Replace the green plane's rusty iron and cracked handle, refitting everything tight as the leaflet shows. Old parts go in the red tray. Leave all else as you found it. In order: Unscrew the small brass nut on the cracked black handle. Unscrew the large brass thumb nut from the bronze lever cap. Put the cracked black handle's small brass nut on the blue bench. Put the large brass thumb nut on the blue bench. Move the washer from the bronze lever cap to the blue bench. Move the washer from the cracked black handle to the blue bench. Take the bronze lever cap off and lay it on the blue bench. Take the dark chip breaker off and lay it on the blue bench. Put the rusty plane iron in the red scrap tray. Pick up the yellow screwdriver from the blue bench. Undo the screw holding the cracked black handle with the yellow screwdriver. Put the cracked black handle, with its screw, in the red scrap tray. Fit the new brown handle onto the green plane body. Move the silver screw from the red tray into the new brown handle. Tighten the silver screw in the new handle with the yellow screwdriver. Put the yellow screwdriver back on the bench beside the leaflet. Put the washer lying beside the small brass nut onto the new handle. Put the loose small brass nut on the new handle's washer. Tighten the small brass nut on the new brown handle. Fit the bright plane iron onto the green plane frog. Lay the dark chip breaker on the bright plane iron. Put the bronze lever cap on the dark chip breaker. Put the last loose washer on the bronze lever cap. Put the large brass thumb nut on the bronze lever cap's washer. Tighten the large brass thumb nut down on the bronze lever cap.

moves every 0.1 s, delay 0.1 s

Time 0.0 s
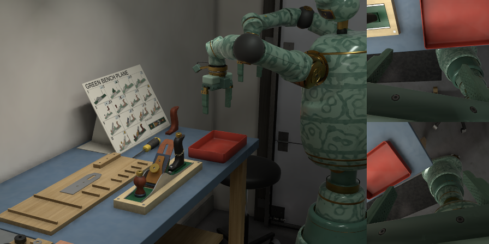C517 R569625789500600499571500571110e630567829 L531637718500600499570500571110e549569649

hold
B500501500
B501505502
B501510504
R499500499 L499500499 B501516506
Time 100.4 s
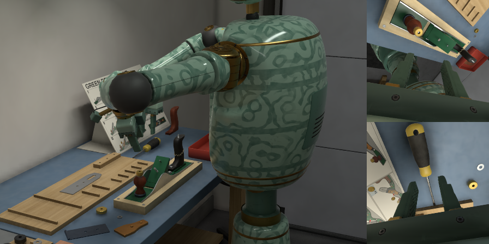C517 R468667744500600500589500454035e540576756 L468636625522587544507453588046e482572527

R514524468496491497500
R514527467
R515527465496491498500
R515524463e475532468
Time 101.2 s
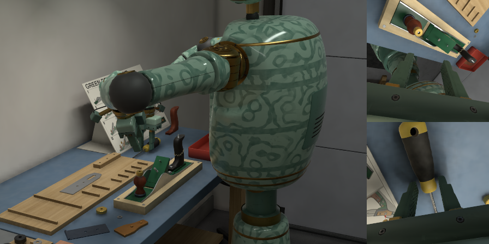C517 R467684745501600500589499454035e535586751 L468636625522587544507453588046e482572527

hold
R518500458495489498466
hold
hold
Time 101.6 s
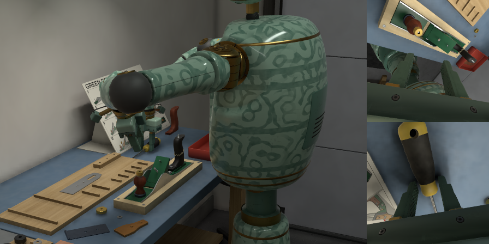C517 R467685745500600500589500454032e535587751 L468636625522587544507453588046e482572527

hold
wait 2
R518492460
R518482461
R518467462496487497500
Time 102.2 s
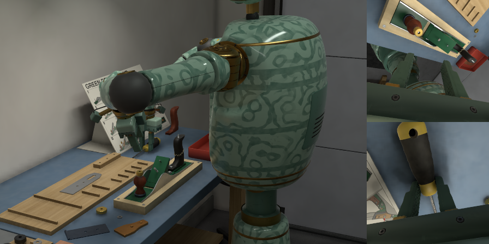C517 R467684745500600500589500454026e536586752 L468636625522587544507453588046e482572527

R519456461497482497500
R520446458497472497500
R521443455498461497500
R522445452498453498500
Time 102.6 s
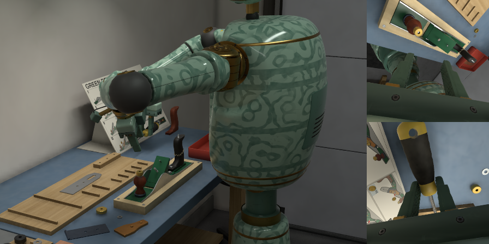C517 R466666745499600500593501464026e539576756 L468636625522587544507453588046e482572527

R524451451497448499500
R526459448496445500500e487497490
R527469446495443502500e488502491
R529478444495442504500e489511493
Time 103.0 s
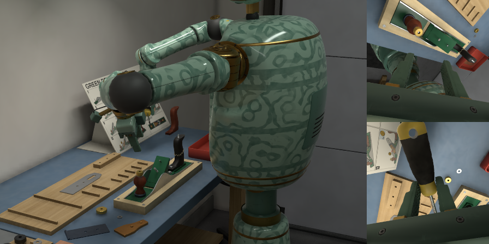C517 R469645736497600498598503522026e544566759 L468636625522587544507453588046e482572527

R530483444494441506500e491517495 L503501498500500500503
R530485446495442508500 L505498503501501500500
R529485447495443510500 L507493511502503500500
R528487448495444513500 L511487523504506501500
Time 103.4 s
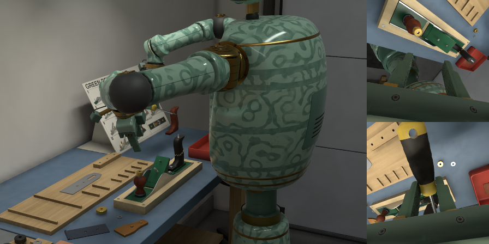C517 R474636720492599488557514581026e548567762 L468635626522587545507453588049e482572527

R525488451495446516500 L513481534506508502500
R522491454493449519500 L516476543507509502500
R519493456492452522500 L518473547508510502500
R517495457491455526500 L519472549509511503500e461489557
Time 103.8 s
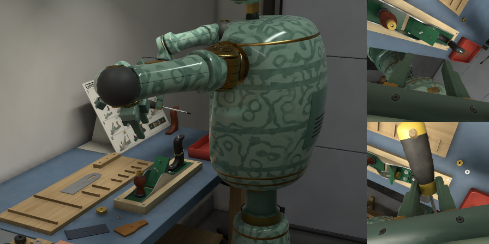C517 R480631704485595472485525596026e552573764 L471628639525583549516446583049e473569536

R515496460490458529500 L518472548509510504500
R514497463491462530500 L517474545509509504500
R512499467493468529500 L517478540508508503500
R510499474495476523500 L514483530506506502500
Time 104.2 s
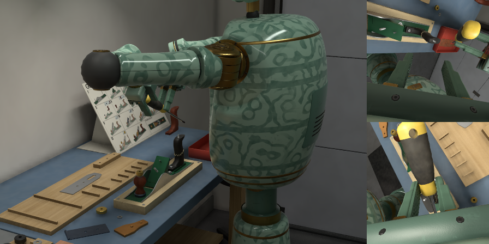C517 R484629689473581448427517566026e558587765 L476616660528578556529438573049e463564552

R508499481497485516500 L511489518504504502500
R507499488499492509500 L508495508502503501500
R506500492
hold
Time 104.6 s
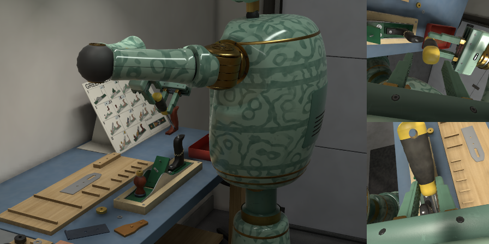C517 R485629683468571437411500546026e563594765 L478610669530575559534434567049e460562560

hold
hold
L510506502
L512511507
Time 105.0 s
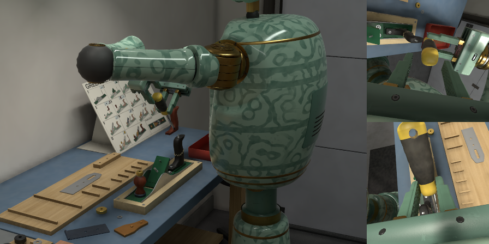C517 R485629683467571437411499545026e563594765 L478610669530575559534433566049e460562560

L514517514
L514521518
L515523518499500501500
L514522516499499500500
